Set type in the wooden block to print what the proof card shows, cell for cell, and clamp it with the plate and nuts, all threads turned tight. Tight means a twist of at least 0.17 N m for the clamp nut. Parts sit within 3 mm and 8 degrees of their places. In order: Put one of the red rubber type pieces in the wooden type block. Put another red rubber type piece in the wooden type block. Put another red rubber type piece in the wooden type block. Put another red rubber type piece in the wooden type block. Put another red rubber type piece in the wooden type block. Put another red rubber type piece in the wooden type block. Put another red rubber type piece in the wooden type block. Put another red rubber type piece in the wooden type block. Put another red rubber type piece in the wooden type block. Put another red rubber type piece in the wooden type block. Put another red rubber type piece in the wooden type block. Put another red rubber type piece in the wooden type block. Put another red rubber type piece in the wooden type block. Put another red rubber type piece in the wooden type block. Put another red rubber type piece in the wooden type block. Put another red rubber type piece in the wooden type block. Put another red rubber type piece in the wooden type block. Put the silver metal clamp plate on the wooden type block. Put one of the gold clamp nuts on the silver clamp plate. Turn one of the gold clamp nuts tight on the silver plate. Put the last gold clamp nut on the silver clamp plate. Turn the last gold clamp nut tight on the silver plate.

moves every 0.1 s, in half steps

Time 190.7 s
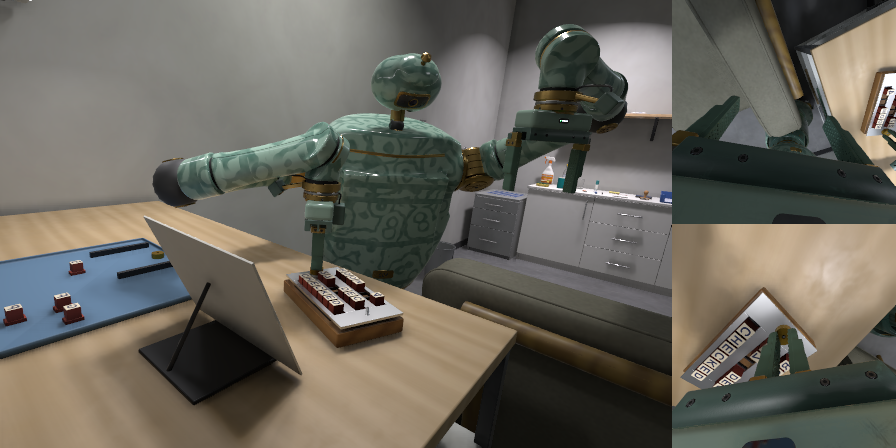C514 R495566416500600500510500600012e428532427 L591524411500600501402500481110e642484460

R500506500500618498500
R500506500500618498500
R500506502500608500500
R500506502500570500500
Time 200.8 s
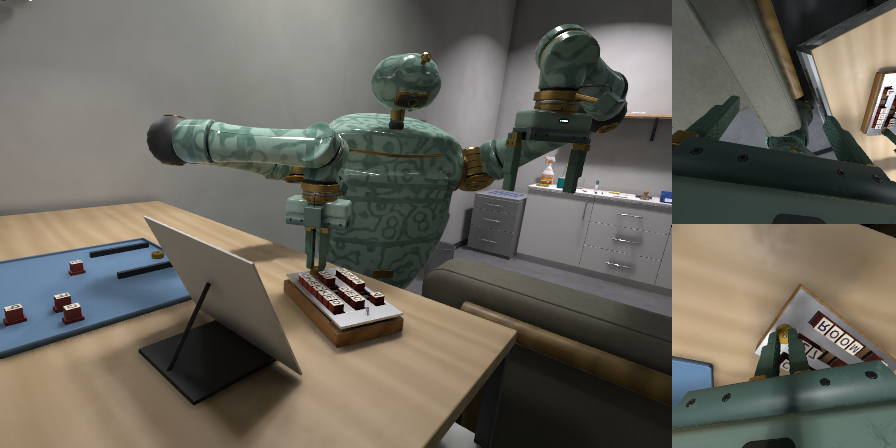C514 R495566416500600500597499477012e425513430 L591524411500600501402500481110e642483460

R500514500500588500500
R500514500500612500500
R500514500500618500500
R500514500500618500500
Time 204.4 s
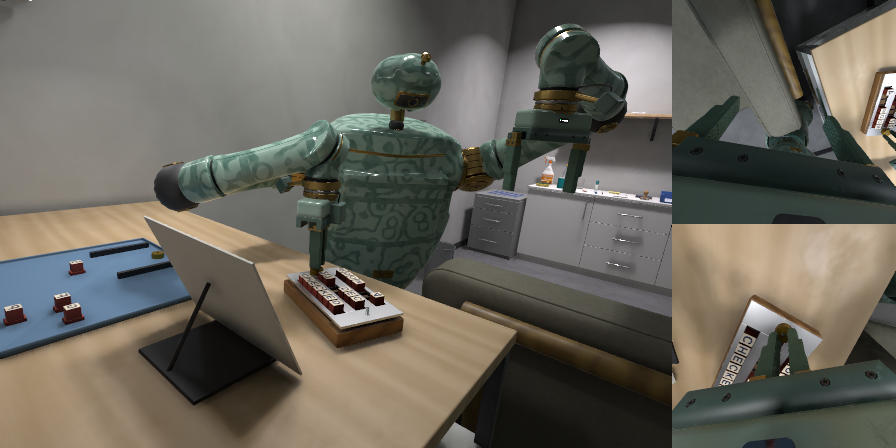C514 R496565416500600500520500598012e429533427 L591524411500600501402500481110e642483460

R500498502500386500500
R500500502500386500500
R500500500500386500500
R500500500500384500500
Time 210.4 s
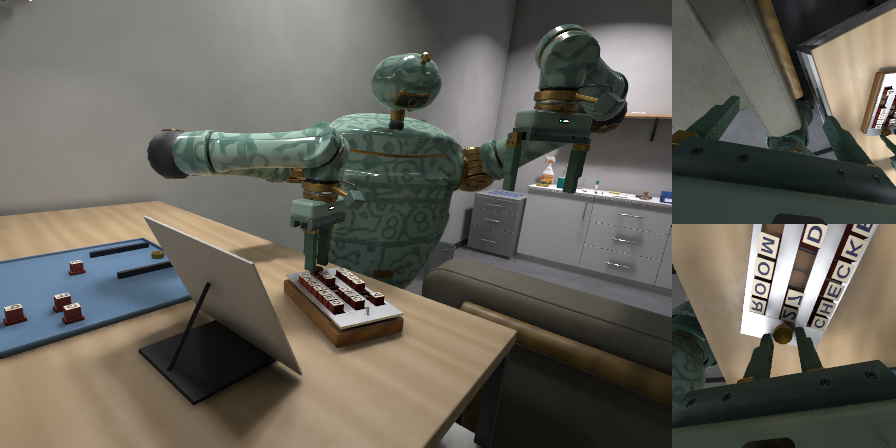C514 R495566416500600500447500415030e426519429 L591524411500600501402500481110e642483460

R500508500
hold
hold
R500500502500500500470
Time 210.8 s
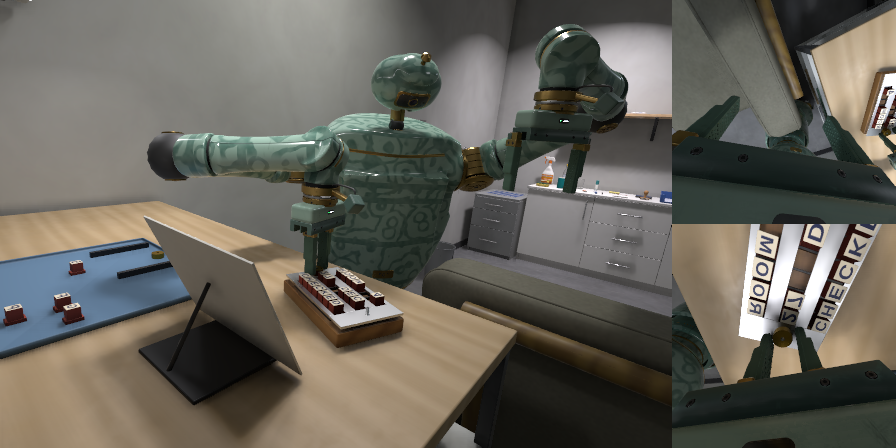C514 R495568416500600500447500415030e425520429 L591524411500600501402500481110e642483460

hold
hold
hold
R500500500500506500500
R500500500500534500500
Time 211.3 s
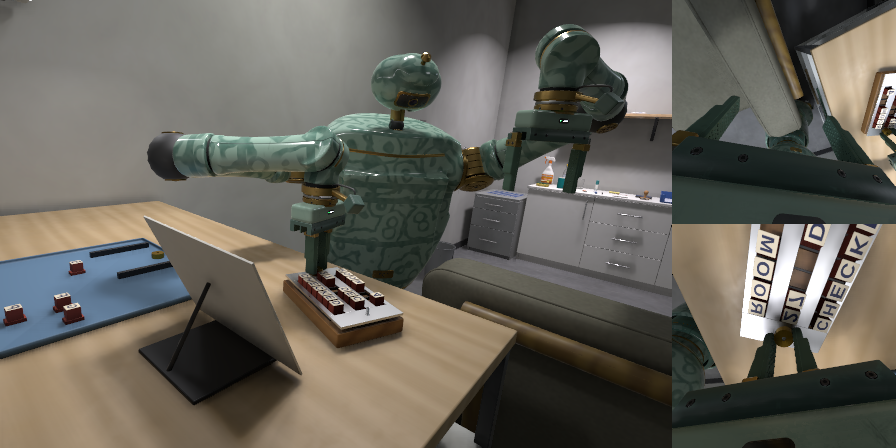C514 R495568416500600500444500417023e425520429 L591524411500600501402500481110e642483460

R500500500500566500500
R500500500500582500500
R500500500498584500500
R500498500498584500500
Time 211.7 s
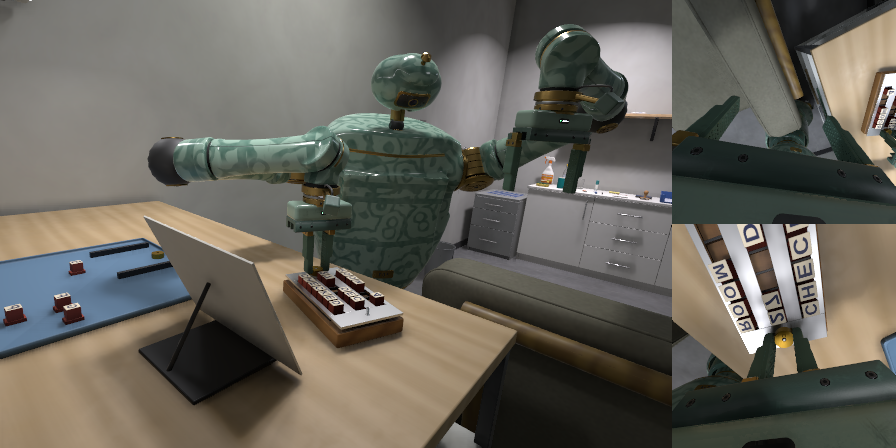C514 R495568416500600500408500460024e426522429 L591524411500600501402500481110e642483460

R500498502500584500500
R500500502500586500500
R500500502500580500500
R500500502500550500500
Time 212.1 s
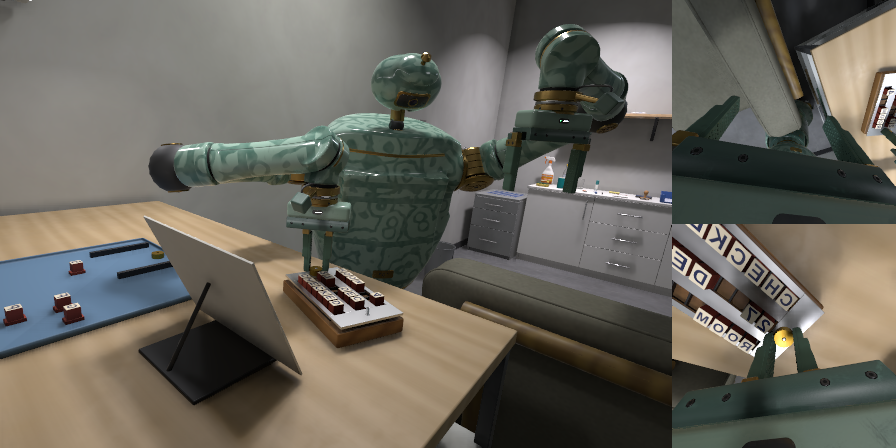C514 R495568416500600500401500516023e426525428 L591524411500600501402500481110e642483460

hold
R502500500500504500500
hold
hold
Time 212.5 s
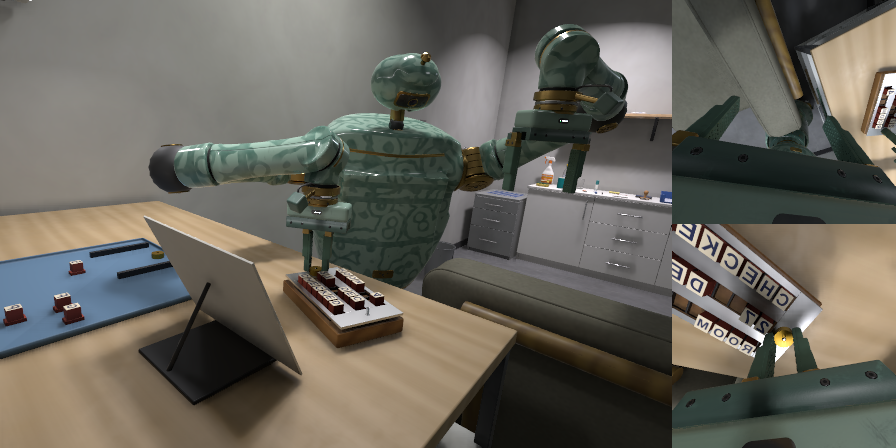C514 R495568416499600500402500519023e426526428 L591524411500600501402500481110e642483460

R500500502500500498510
R500500502500500498506
hold
R500498500
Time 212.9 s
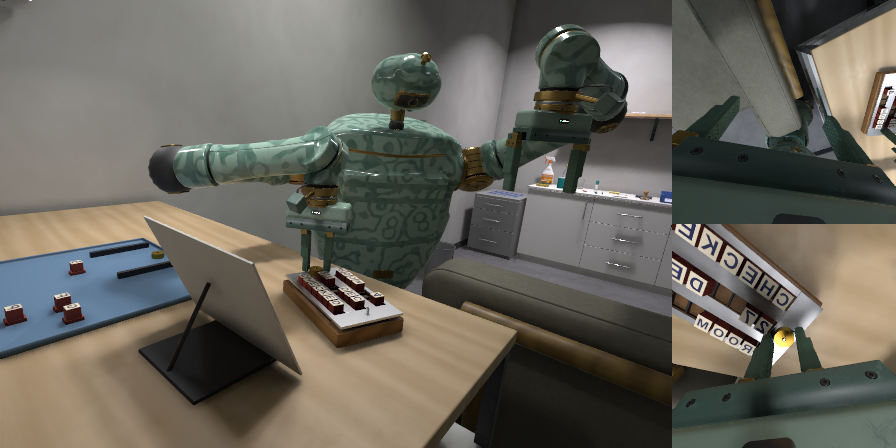C514 R495568416500600500402500519029e426526429 L591524411500600501402500481110e642484460

R500494500
R495476503
R485460508500502500505
R443466517500506500500
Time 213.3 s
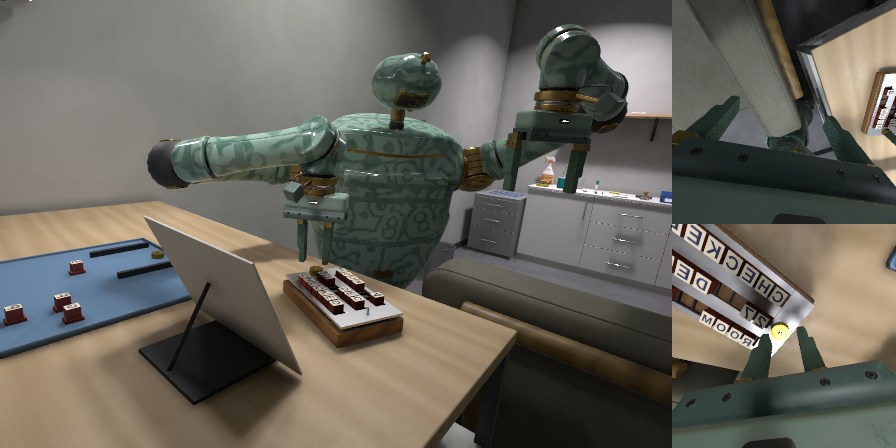C514 R493562417500600500402500520034e425524429 L591524411500600501402500481110e642483460

R400482531500508500500
R374494539500510500500
R368500542500512502500
R366500542502514502500
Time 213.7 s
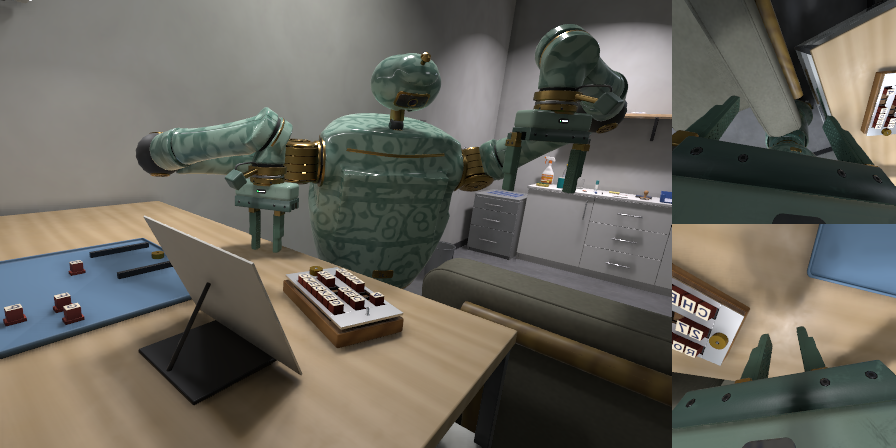C514 R467561425501600500404501528034e407522454 L591524411500600501402500481110e642484460

R366500543502514502500
R366500543502512502500e467496667
R364500543502512502500e487496658
R364500543502512502500e504492642
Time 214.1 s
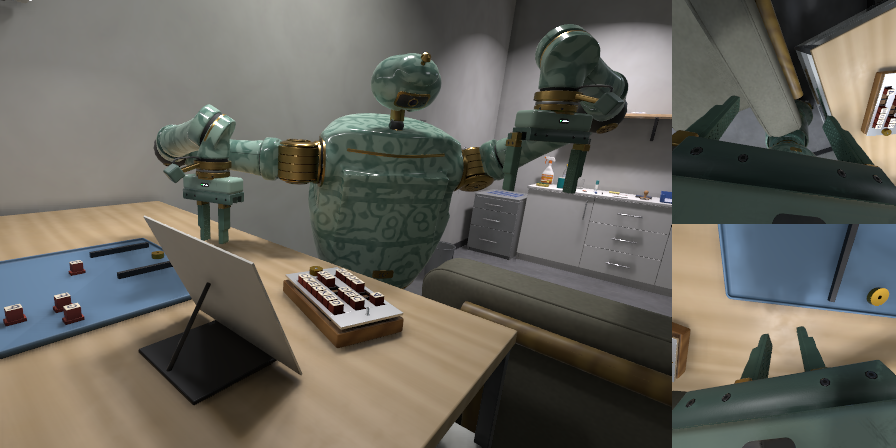C514 R440561434501600500407501537034e400520489 L591524411500600501402500481110e642484460

R366502543502512502500e515486624
R370512542502512502500e520490602
R379522537500510502500
R406526530500506502500
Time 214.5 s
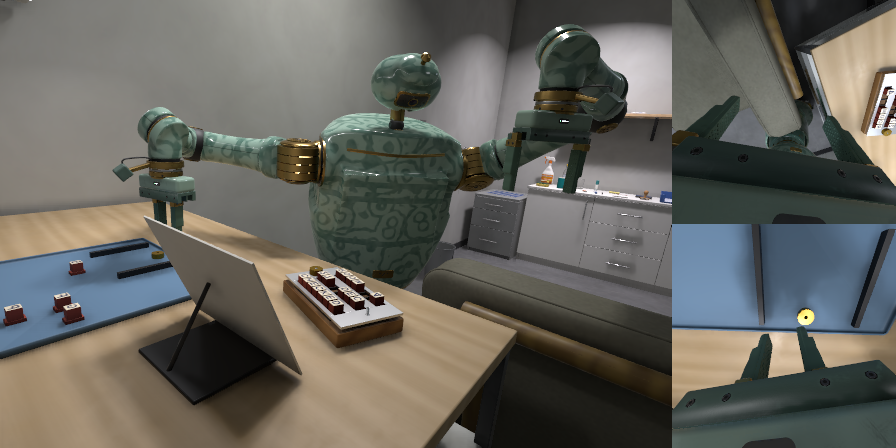C514 R414564442502600500410501544034e404519511 L591524411500600501402500481110e642484460

R438526521502504502500
R468518511
hold
hold
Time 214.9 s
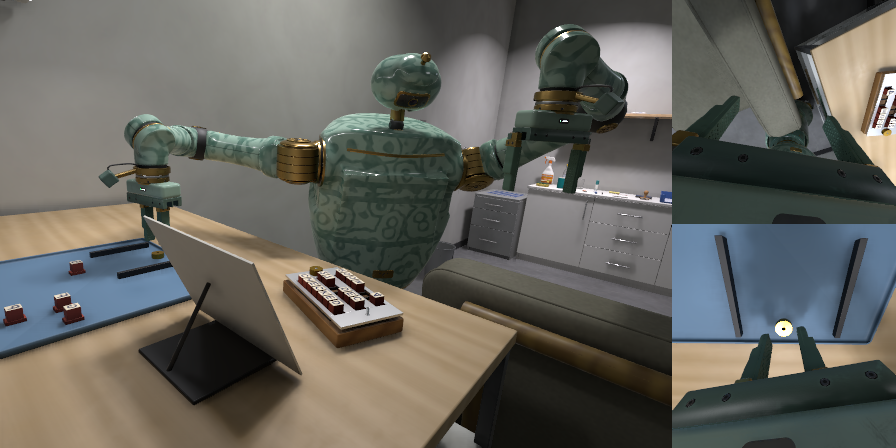C514 R408568444501600501411500545034e405518515 L591524411500600501402500481110e642483460

hold
R502514500
R502530500
R502532502
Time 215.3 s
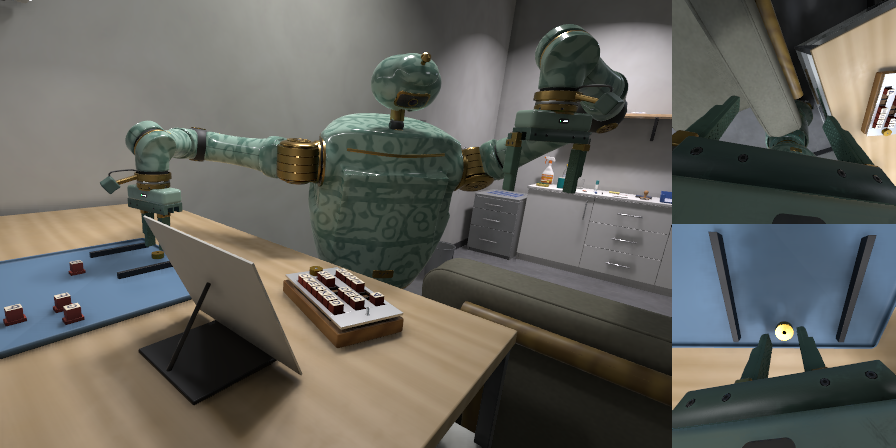C514 R409572444501600501411500545034e405519515 L591524411500600501402500481110e642483460

R500524502
R500514502e500512500
R500508500
hold
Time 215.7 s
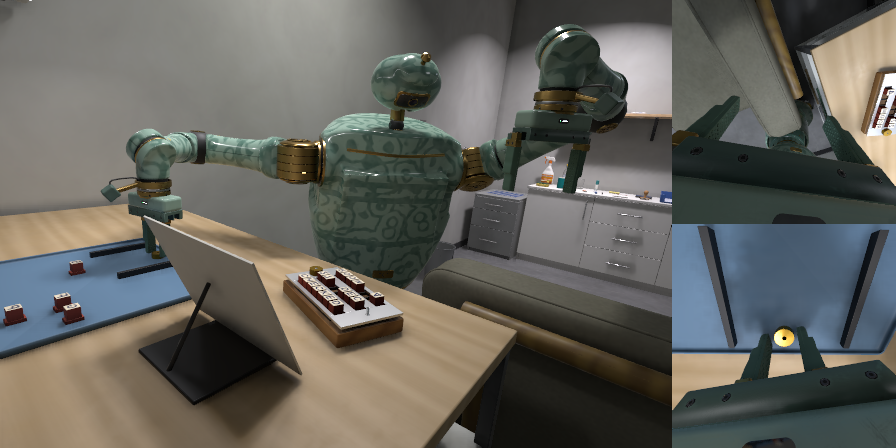C514 R409575444501600501411500545034e405521515 L591524411500600501402500481110e642484460

hold
R500498502498500500480
hold
hold
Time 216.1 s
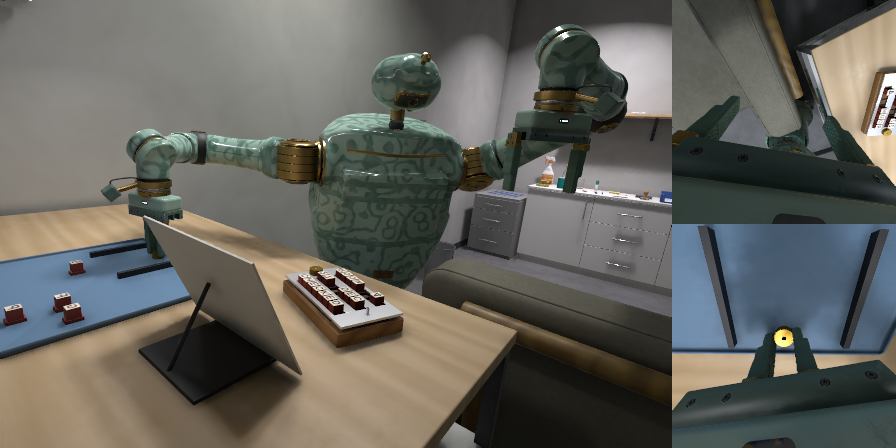C514 R409575444501600500411501545023e406521516 L591524411500600501402500481110e642483460

hold
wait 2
R500476500
R505452497500498500500
R527434486500490500500
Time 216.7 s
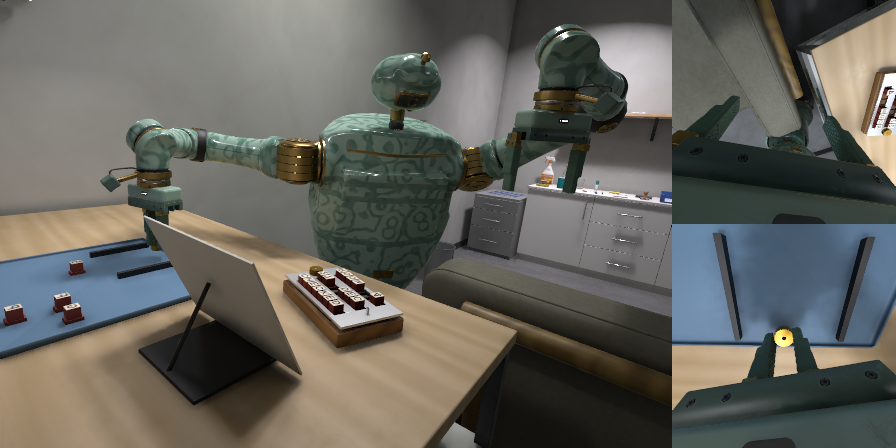C514 R409568444501600500410501544023e405519515 L591524411500600501402500481110e642483460

R551426472500480500500
R580436454500466500500e481486428
R600454441500458498500e478498399
R612478433500452498500e478510381
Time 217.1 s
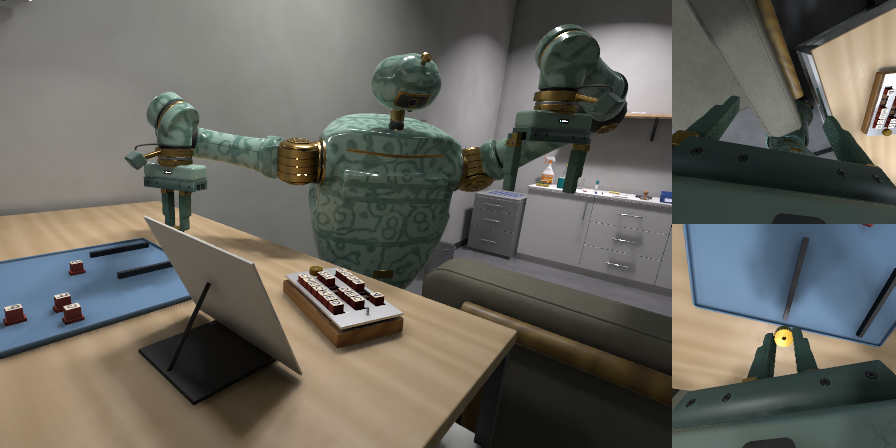C514 R427556433500600500402500520023e402516502 L591524411500600501402500481110e642484460

R618492432500450498500
R620500430500448498500
R622502430500448498500
R620500430498448498500
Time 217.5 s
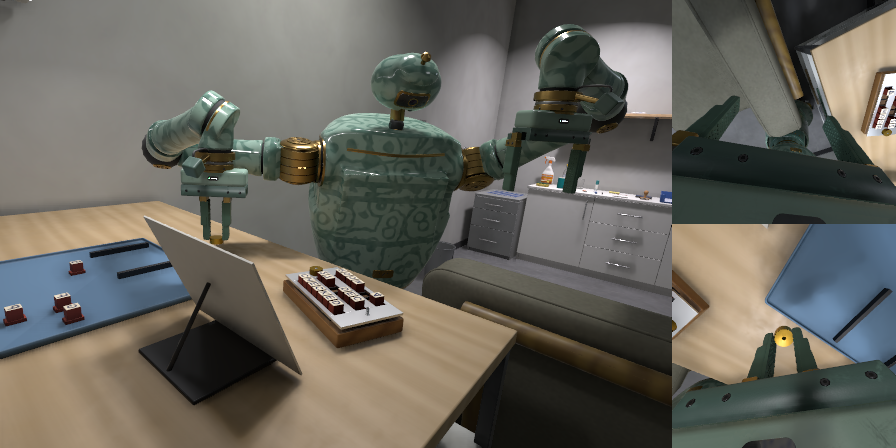C514 R451556418500600501402500483023e402519471 L591524411500600501402500481110e642483460

R620500432498448498500
R620500432498448500500
R620500432498448500500
R620498430498448500500
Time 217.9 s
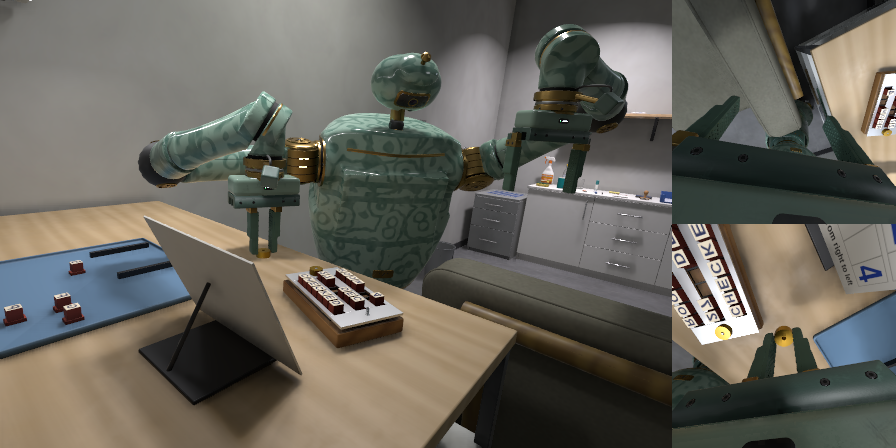C514 R475556404500600501415501447023e415525441 L591524411500600501402500481110e642483460

R618498432498448498500
R618500432498450498500
R616502433498450500500
R612506435498454500500
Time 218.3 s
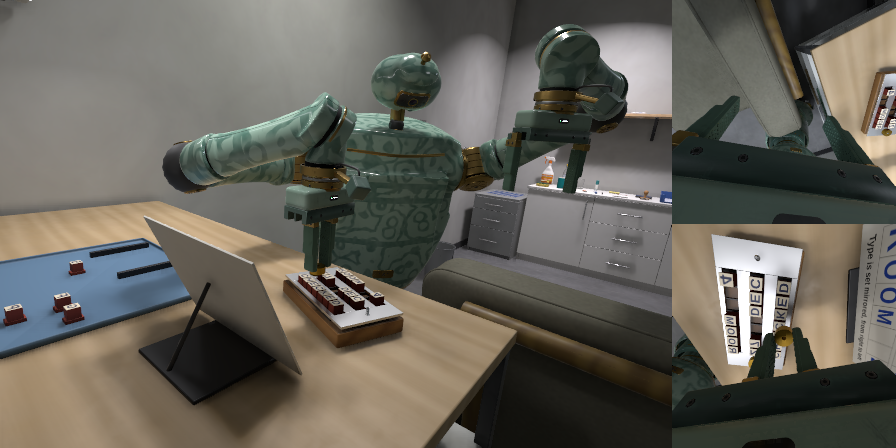C514 R500556389500600501439501420023e436524421 L591524411500600501402500481110e642483460

R605510440498460500500
R582514452498472498500
R554516468496484497500
R525512484496492499500
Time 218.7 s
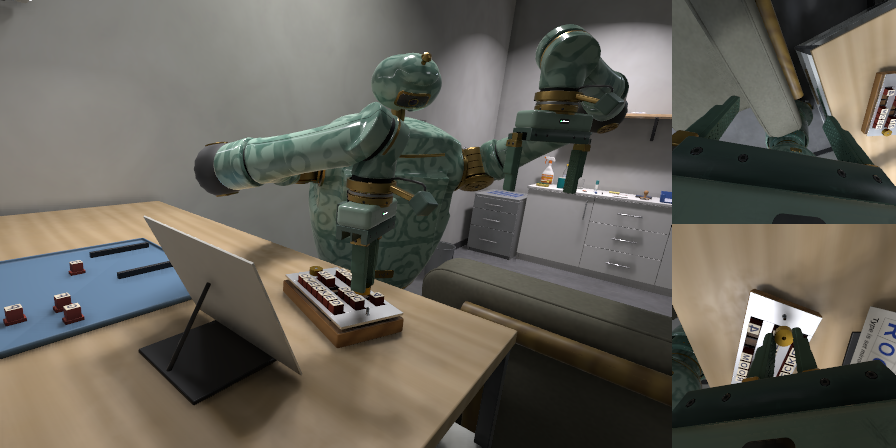C514 R515559380501600501454501411023e453522413 L591524411500600501402500481110e642483460

hold
hold
R500498500
hold
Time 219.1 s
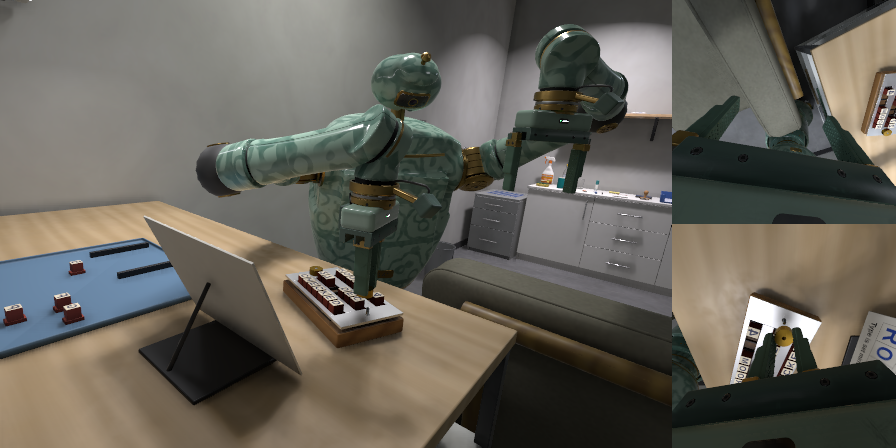C514 R515560379500600500455500411023e454523412 L591524411500600501402500481110e642483460

hold
R505508497
R509516493
R509520493
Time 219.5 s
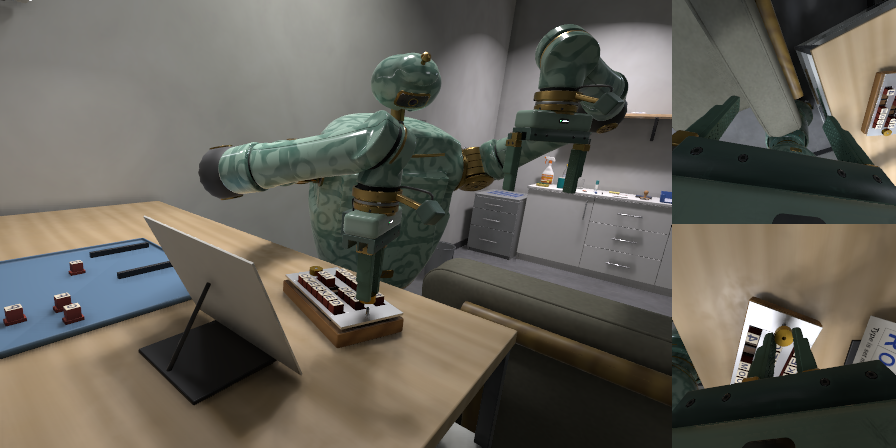C514 R516562378500600500455501411023e455524412 L591524411500600501402500481110e642483460

R502514498
R500510502
R500508502
R500508500
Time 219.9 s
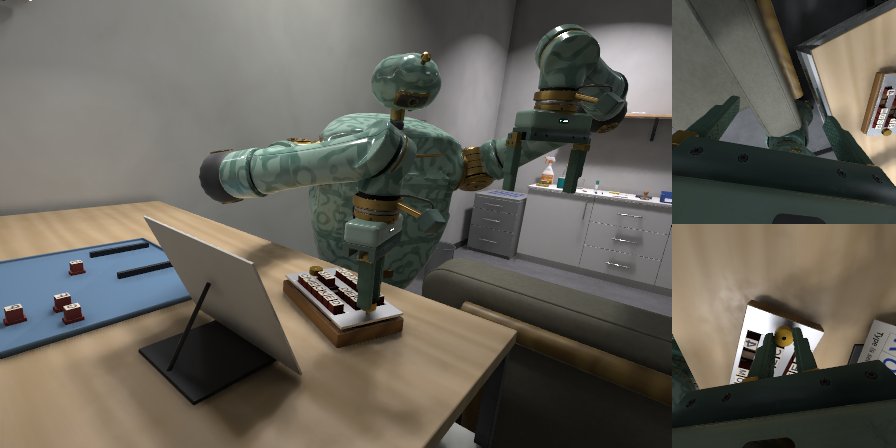C514 R517564378500600500455500411023e456525412 L591524411500600501402500481110e642483460

R500508500
R500508502
R500510502500506500500
R500506502500534500500
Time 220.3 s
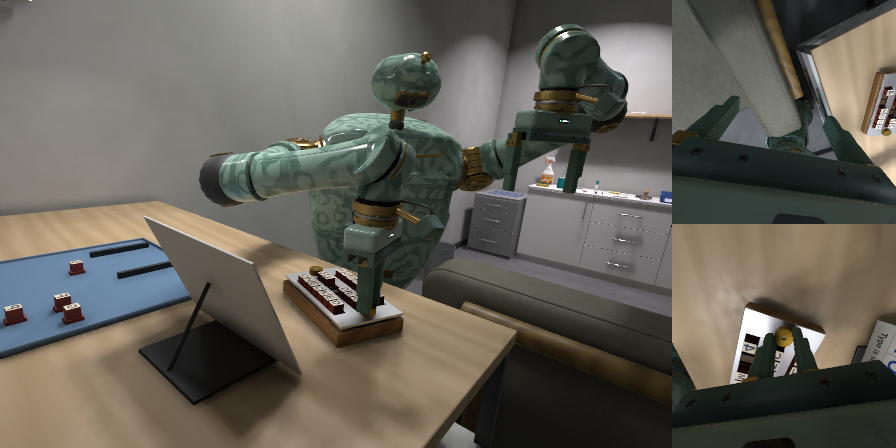C514 R517566378500600500451500413023e455527412 L591524411500600501402500481110e642483460

R500504502500564500500
R500504502500580500500e500508500
R500504502500584500500e498498500
R500504502500586500500
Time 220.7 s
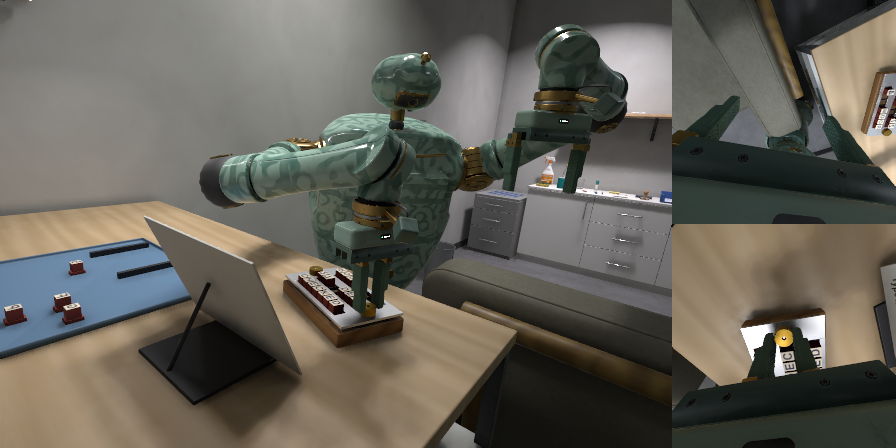C514 R517566378500600500412500453023e456527412 L591524411500600501402500481110e642484460

R500504502500586500500e500502500
R500504502500584500500
R500504502500578500500e500498500
R502504502502552500500
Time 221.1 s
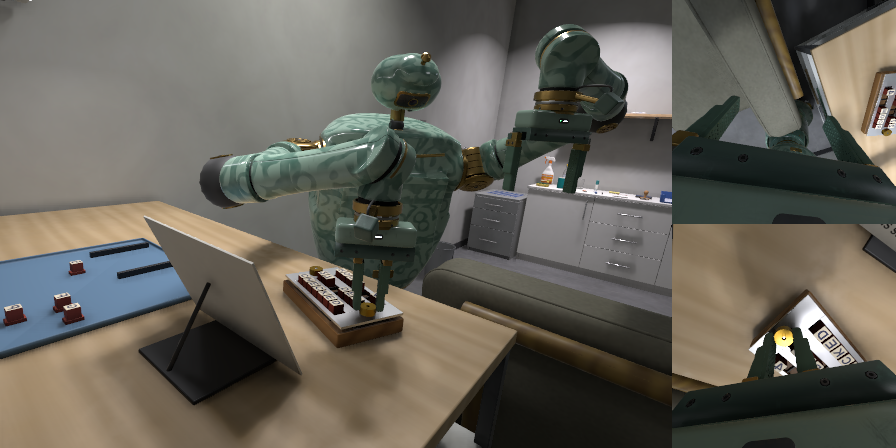C514 R517566378500600499400500507023e456527412 L591524411500600501402500481110e642483460

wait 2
R500504502500500500500
hold
R500504502500500500510
R502504502500500500506
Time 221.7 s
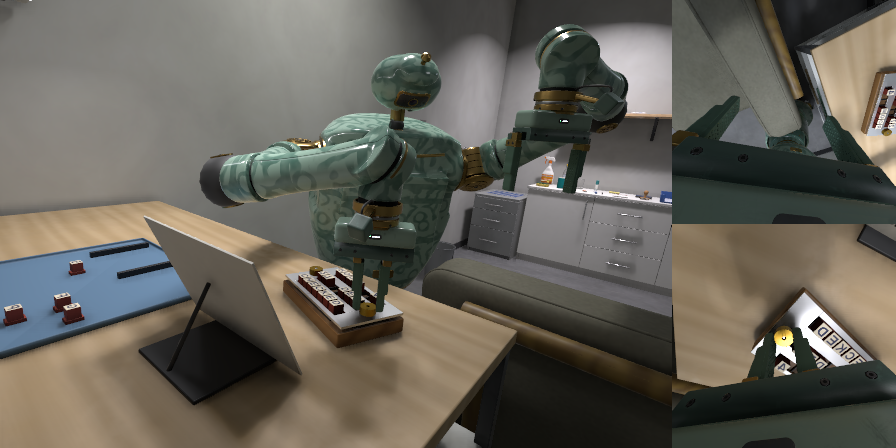C514 R517566378500600500401500511023e456527412 L591524411500600501402500481110e642483460

hold
hold
R500496502500498500500
R498486502500484500500
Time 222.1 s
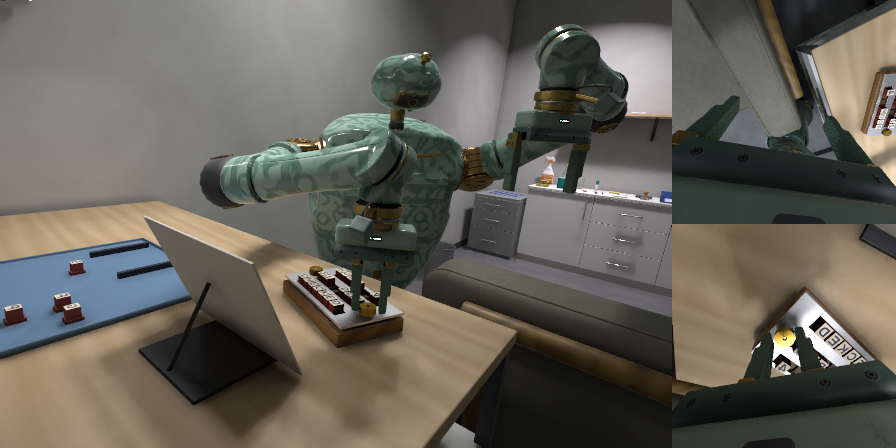C514 R517567378500600500401500511029e456527412 L591524411500600501402500481110e642483460

R498476500500466500500
R498480500500434500500
R500490500500404500483
R500496500500394500500
